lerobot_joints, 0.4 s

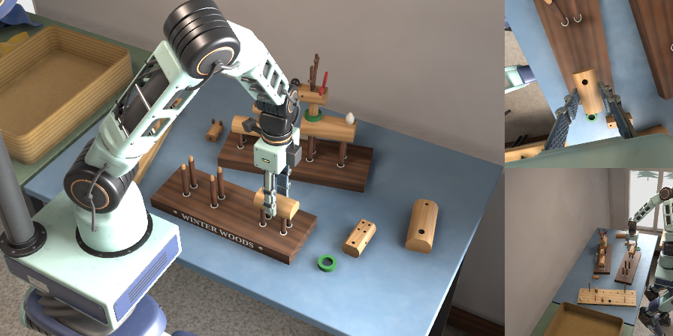R joints 74 31 50 129 -41 38 -85, 342 -188 115, -1 0 -100, 100 1 -1, 44. Torso joints 345. Base. Camera -602 -708 1208, 63 38 -68, 51 -86 -2
{"j1.pos": 74.1, "j2.pos": 30.8, "j3.pos": 50.0, "j4.pos": 128.9, "j5.pos": -40.8, "j6.pos": 37.7, "j7.pos": -84.7, "grip.pos": 32, "t1.pos": 345.0, "forward.pos": 0.0, "left.pos": 0.0, "turn_left.pos": 0.0}

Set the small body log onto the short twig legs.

{"j1.pos": 73.6, "j2.pos": 31.4, "j3.pos": 49.3, "j4.pos": 129.0, "j5.pos": -41.5, "j6.pos": 36.9, "j7.pos": -84.3, "grip.pos": 25, "t1.pos": 344.7, "forward.pos": 0.0, "left.pos": 0.1, "turn_left.pos": 0.0}
